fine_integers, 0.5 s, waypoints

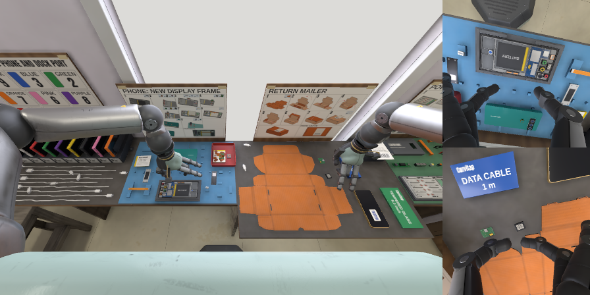R 493 -508 63, -2 1 -100, -99 11 2, 14, tips 0 -17 129, 23 102 129, 0 15 131, -23 103 129. L 458 192 73, -1 -1 -100, -10 99 -1, 61, tips 0 40 145, 23 -103 129, 0 -38 147, -23 -103 129. Base. Head 0 54. Camera 127 -1 720, 59 0 -81, 0 -100 0
49293,-50816,6276,20938,-23302,-243,1356,0,-1676,12895,2303,10232,12907,0,1450,13077,-2303,10258,12917,45767,19167,7306,1646,-31308,124,6066,0,4035,14516,2303,-10287,12874,0,-3800,14651,-2303,-10251,12908,0,0,0,-5,9410

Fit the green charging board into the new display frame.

56569,-50703,2655,20632,-23119,-818,1353,0,-1708,12897,2303,10167,12958,0,1460,13070,-2303,10237,12942,45871,19196,7236,1644,-31297,127,6078,0,3966,14515,2303,-10253,12829,0,-3855,14628,-2303,-10244,12916,2,0,-6,23,9405
